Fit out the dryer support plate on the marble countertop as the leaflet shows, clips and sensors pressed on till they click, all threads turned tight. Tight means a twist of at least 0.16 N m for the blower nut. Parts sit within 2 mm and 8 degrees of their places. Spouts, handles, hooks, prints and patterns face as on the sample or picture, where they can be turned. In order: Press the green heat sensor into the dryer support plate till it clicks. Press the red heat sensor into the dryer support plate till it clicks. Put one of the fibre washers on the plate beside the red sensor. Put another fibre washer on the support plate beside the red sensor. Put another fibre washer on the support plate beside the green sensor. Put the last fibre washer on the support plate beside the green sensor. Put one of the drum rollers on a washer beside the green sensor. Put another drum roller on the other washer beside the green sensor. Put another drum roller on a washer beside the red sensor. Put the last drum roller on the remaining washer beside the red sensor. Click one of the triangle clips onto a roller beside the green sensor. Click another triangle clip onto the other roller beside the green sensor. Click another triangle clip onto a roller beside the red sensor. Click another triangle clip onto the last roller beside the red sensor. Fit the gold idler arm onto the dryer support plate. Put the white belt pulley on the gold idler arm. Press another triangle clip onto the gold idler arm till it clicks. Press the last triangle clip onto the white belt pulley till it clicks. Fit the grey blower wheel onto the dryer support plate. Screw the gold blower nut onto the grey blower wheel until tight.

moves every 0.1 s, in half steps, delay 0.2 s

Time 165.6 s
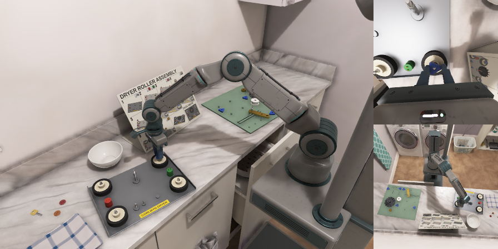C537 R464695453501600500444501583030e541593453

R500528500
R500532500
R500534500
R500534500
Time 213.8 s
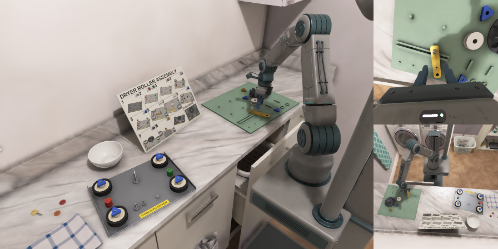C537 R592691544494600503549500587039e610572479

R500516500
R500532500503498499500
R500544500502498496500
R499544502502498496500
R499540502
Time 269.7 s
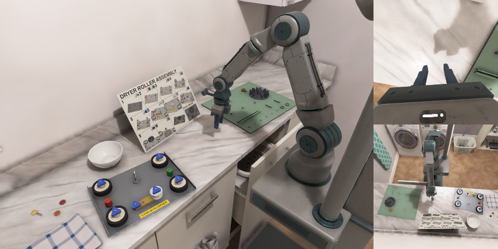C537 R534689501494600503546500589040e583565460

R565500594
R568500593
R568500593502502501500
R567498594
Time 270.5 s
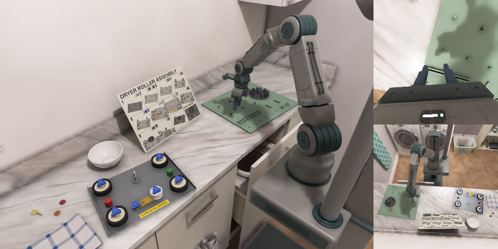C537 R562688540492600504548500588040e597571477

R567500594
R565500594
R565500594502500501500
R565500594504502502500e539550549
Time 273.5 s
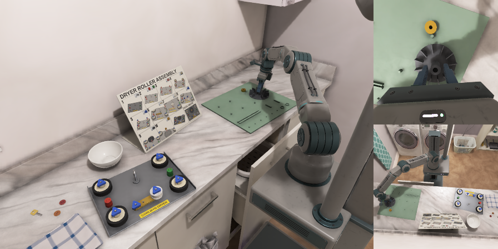C537 R606698602488599507550500587040e618617513

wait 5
R498502499
hold
hold
R498478499
R498452499
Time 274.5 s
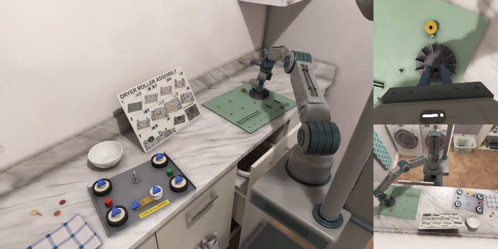C537 R606698602488599507550500587023e618617513

R494416495
R485402484
R462422458
R437458431
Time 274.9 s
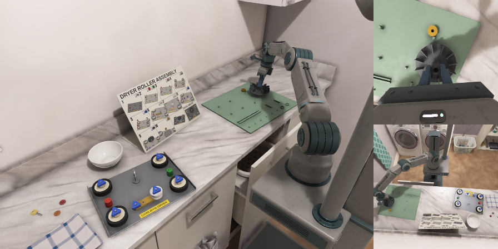C537 R605687601488599507550500587023e617613511

R421486413
R420494410
R420498410
R419500412
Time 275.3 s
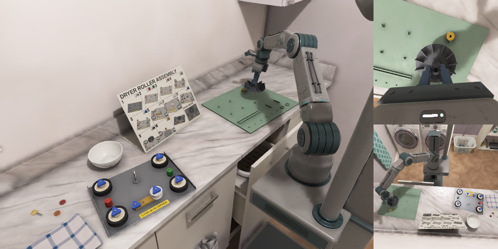C537 R592679587488599507550500587023e614595502

R417500411
R419500412500502500500
R419498412
R419498412
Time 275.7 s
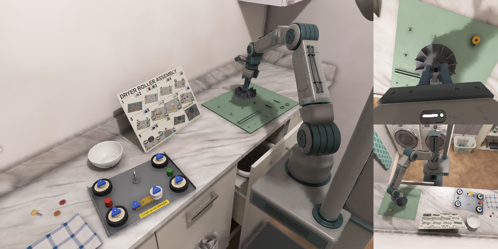C537 R575679570488599507550500587023e607582491

R418500414
R418500414
R418500414
R419498412
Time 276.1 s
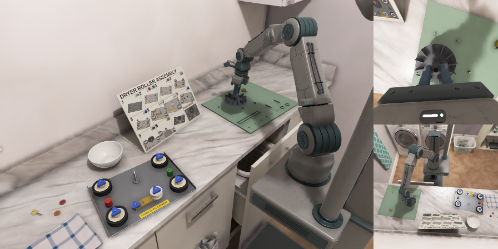C537 R559679552488599507551499586023e600574481

R419498412
R419498412
R419500412
R418500414
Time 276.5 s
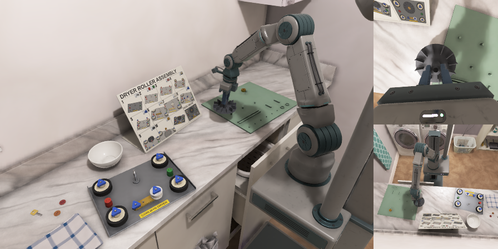C537 R544679536488599507551500586023e592570473

R418500414
R418500414
R418498414
R420498415
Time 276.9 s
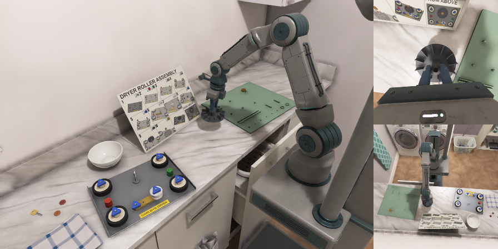C537 R525679516489599507551500586023e585567465

R419500412499500502500
R419500412
R418500414
R418498414
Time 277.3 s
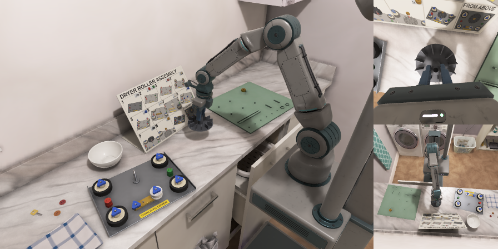C537 R509679498488599507551500586023e577567458

R418500414
R417500413
R418500414
R419498412
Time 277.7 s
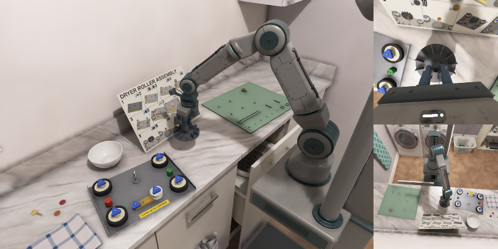C537 R494679483488599507551500586023e568569452

R419498412
R418500414502500501500
R418500414
R418498414
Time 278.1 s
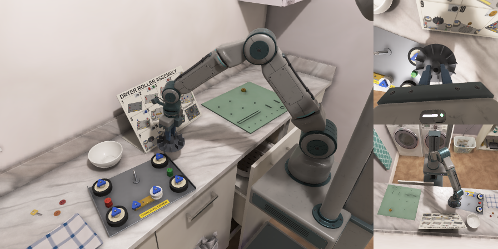C537 R475679463489599507551500586023e557574446

R419498412499500502500
R418500414
R417500413
R420500415
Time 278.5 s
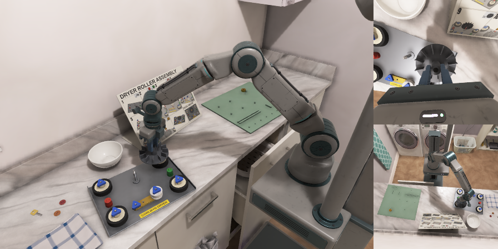C537 R459679445488599507551500586023e546581438

R437506431
R455512453
R478514477
R491514491
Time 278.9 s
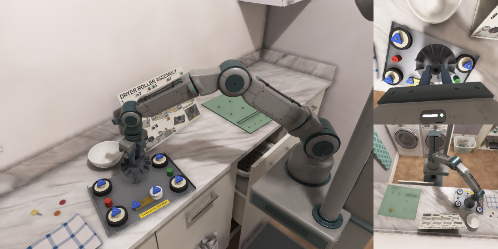C537 R444680429488599507551500586023e535592430

hold
hold
hold
R502500501
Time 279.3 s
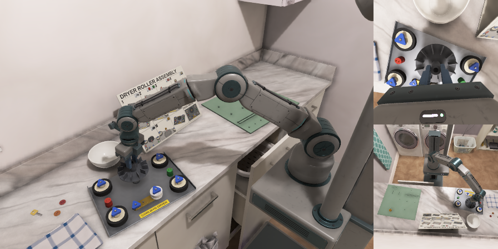C537 R442682427488599507551500586023e533596428

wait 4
R501498503500502500500
R501500503499504497500
R501508503
R501518503e494508508
R499522502e496508509
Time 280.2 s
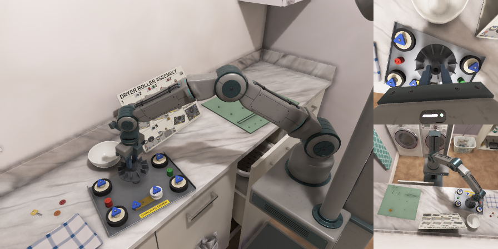C537 R442682428489599507552500586023e533596428

R500518500
R501512498
hold
hold
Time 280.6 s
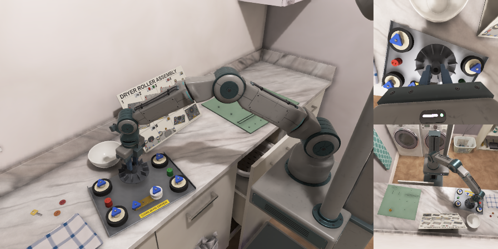C537 R442686428489599507552500585023e531598429

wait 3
R502498501
hold
hold
R502516501
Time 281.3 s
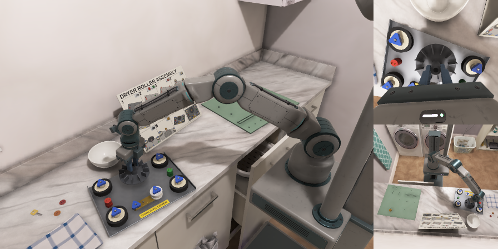C537 R442687428489599507552500585023e531598429

R502534501
R500546500
R500542500
R503530499
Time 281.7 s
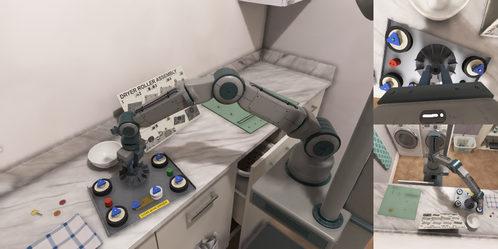C537 R442690428489599506552500585023e531599429

R503520499500500500511
hold
hold
R500500500
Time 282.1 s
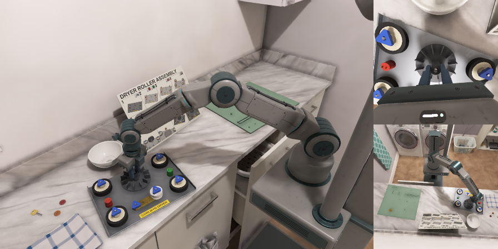C537 R442697428489599507552500585032e529602429

hold
hold
R502476501
R504454506
R521440527501502503500
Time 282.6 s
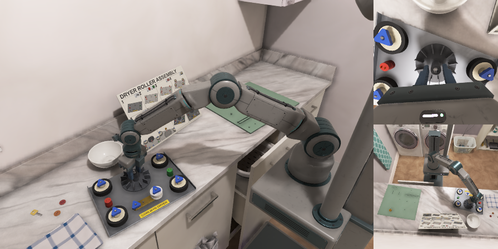C537 R442697428489599507552500585034e529602429

R543448555502504501500
R561464579502506501500
R567486590
R572500592500506500500
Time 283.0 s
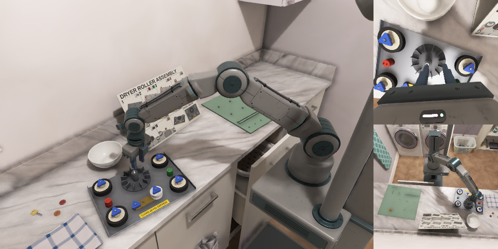C537 R448687435489599508554500584034e534594431

R572500592502506501503
R572498592501506503500
R571500594502506501500
R571502594502506501500
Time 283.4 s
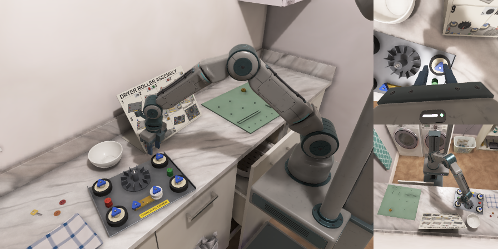C537 R462686454488599509557499582037e544584440

R570500592502506501500
R572498592502506501500
R572500592502506501500
R570500592502506501500
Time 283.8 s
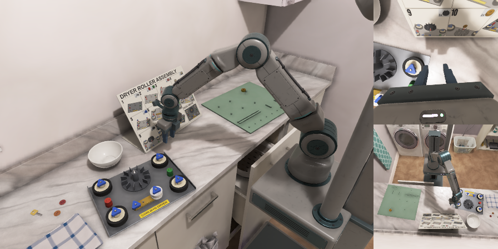C537 R476686473487599511560499580037e553578447

R570500592500506500503
R572500592500506500500
R571500594502506501500
R570500592502506501500
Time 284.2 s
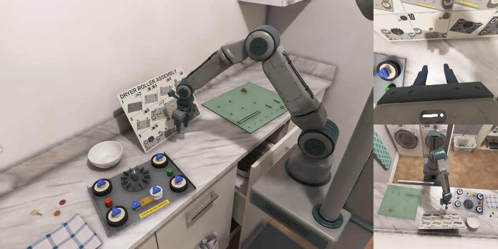C537 R489686489487598512563499577041e561574454

R570498592502506501500
R570500592501506503500
R572500592501506503500
R572500592502506501500e541506545
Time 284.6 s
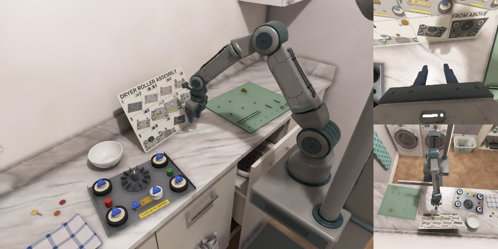C537 R505686511486598513567499574040e569573462

R570500592502508501500
R570500592502508501500
R570500592502506501500
R572500592502506501500
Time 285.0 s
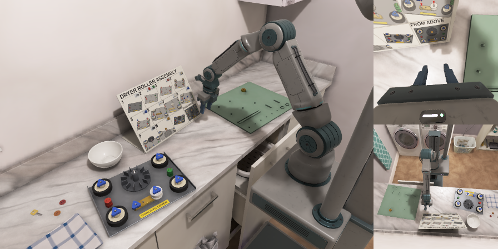C537 R520686530486598515570500571040e577574471

R571500594502506501500
R569500593502506501500
R569500593504506502500
R570500592503506503500
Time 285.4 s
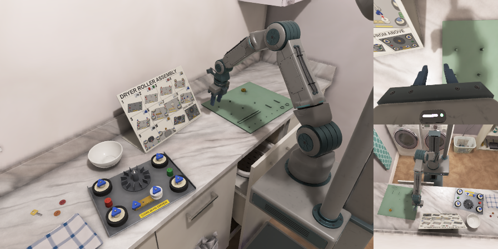C537 R533686546486598516573499568040e585577479

R572500592501506503500
R570500592502506501500
R569500593502506501500
R568500593502506501500
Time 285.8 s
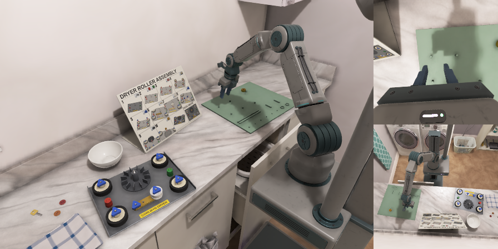C537 R547686565485597518576500565040e592582488

R571500594502506501500
R569500593504506502500
R570498592504506502500
R570500592502506501500
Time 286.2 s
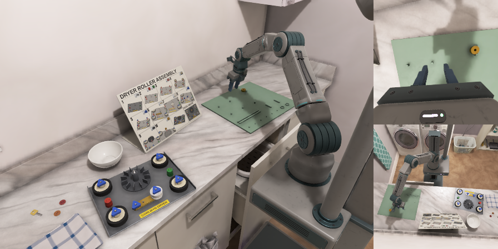C537 R563686587485597520579500562040e598591498

R568504593502506501500
R564520586502506501500
R554538575504506502500
R534550546
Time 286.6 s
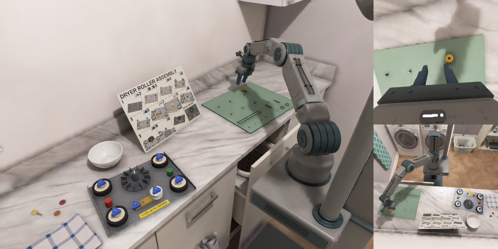C537 R576686603485597521581500559040e604606508

R513552519
R501536503
R500520500500500500500
R499508502
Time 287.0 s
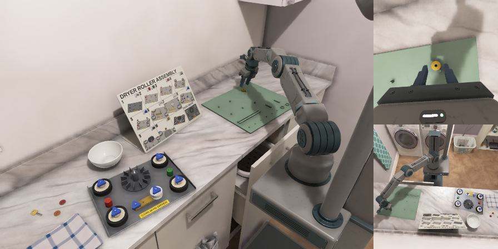C537 R584696613485596523582500557040e606622514

hold
R498500499
hold
hold
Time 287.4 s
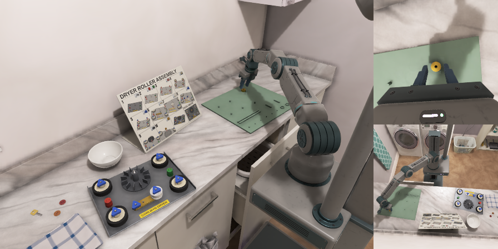C537 R584698613484596522582500557040e606624515

R500510500
R501522498
R501528498
R500524500
R500518500
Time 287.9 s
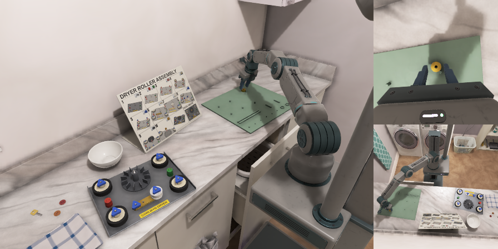C537 R584700613485596523582500557040e606625515

R500512500
hold
hold
R500500500500500500460
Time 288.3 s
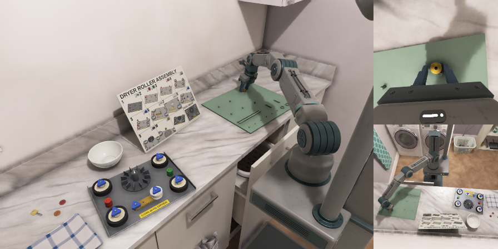C537 R584704613485596523582500557040e606627515

hold
hold
hold
hold
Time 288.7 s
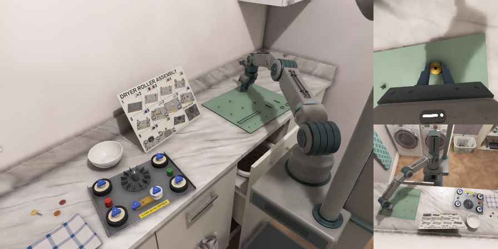C537 R584704613485596523582500557029e606627515

hold
R500478500
R498452499
R495418496
R490406484500498500500
R470424460500486500500
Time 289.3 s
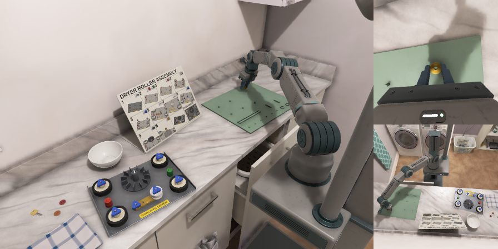C537 R584698613485596522582500557029e606625515

R448456430500474500500
R433482412500468500500
R429492406498468499500e501420459
R428500403498468499500e500436462
